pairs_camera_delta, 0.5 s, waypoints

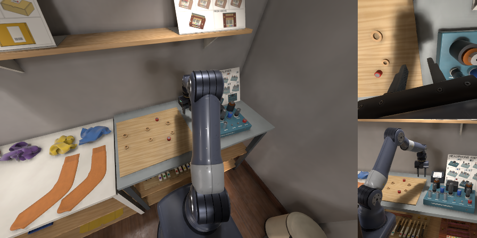R 58 -58 848, 1 70 71, 85 -38 37, 44. Base. Camera 1567, 0 -70 -72

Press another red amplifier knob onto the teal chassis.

position x=-189 y=+2 z=+51 rotation rx=+0.4 ry=-1.5 rz=-0.6
